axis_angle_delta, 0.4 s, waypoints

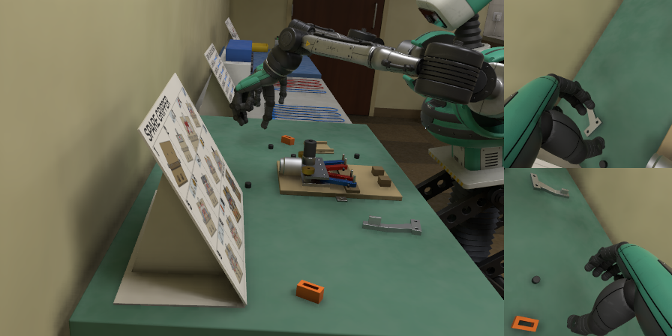R 555 -151 128, 0 -1 -100, 86 51 -1, 67, tips 15 6 125, 21 88 126, 4 88 126, -12 88 122, -28 90 109. L 601 133 140, -1 -1 -100, -86 51 1, 41, tips 15 -19 124, 23 -75 125, 6 -74 125, -10 -40 66, -21 -39 59. Base. Camera 617 1288 446, -2 -94 -35, -100 0 5

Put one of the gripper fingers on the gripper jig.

right position: 0.0 0.0 0.0; gripper: 6.6; thumb: 0.0 0.1 0.0; index: 0.0 -0.1 0.0; middle: 0.0 0.0 0.0; ring: 0.0 0.0 0.0
left position: 5.7 0.3 -0.6; rotation: 0.01 -0.01 1.00 30.8; gripper: 4.1; thumb: -0.1 0.0 0.0; index: 0.0 -0.1 0.0; middle: 0.0 0.0 0.0; ring: 0.0 0.0 0.0; little: 0.1 0.0 -0.1
base: 0.0 0.0 0.0
